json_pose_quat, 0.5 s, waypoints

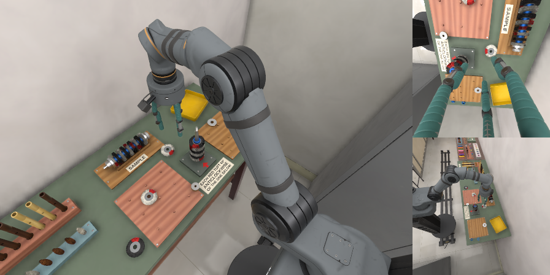R 630 -55 168, -2 0 -100, 69 72 -1, 67. Base. Camera 252 240 726, 37 -47 -80, -77 -64 2
{"arm": {"position": [0.630, -0.055, 0.168], "rotation": [0.007, -0.371, -0.929, 0.004], "gripper": 0.067}, "base": [0.000, 0.000, 0.000]}

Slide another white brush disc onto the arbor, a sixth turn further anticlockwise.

{"arm": {"position": [0.670, -0.038, 0.067], "rotation": [-0.001, -0.222, -0.975, 0.001]}}
